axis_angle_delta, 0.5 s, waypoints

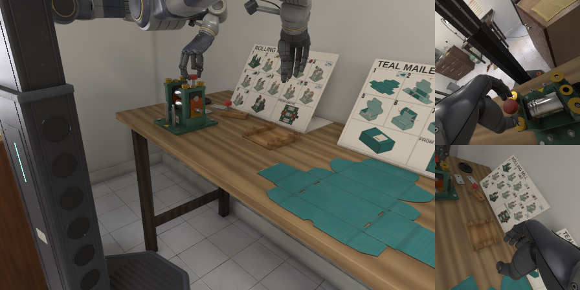R 375 -374 247, 0 0 -100, 94 35 0, 44, tips 15 17 124, 22 76 126, 4 76 126, -13 76 121, -27 78 109. L 409 -16 199, 0 0 -100, 100 -9 0, 38, tips 15 -20 124, 23 -73 125, 7 -74 125, -10 -41 63, -22 -40 58. Base. Camera -405 -717 411, 74 54 -41, 59 -81 0

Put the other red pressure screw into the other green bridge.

right position: 0.0 0.0 0.0; thumb: 0.0 0.0 0.0; index: 0.0 0.1 0.0; middle: 0.0 0.0 0.0; little: 0.0 0.0 0.0
left position: 0.0 0.0 3.2; rotation: -0.01 0.00 1.00 25.0; gripper: 3.8; thumb: 0.0 0.0 0.0; index: 0.0 0.1 0.1; middle: 0.0 0.0 0.1; ring: 0.0 0.0 0.2; little: 0.0 0.0 0.1
